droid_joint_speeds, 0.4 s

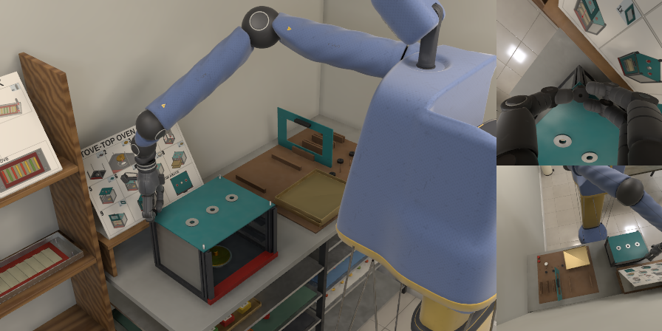R joints 104 -20 -135 68 -46 29 -125, 782 303 224, 0 -1 -100, 64 -77 1, 16, tips 0 -20 157, 15 19 160, -15 18 160. Torso joints 907. Base. Camera -582 1253 1440, 59 -60 -54, -72 -69 -2

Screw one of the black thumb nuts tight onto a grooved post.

[-0.10, 0.06, 0.18, -0.06, -0.24, -0.11, 0.59, 0.99, 0.000, 0.005, -0.001, 0.000, -0.005, -0.001, 0.000, -0.006, -0.004, 0.001, 0.000, 0.000, 0.000]
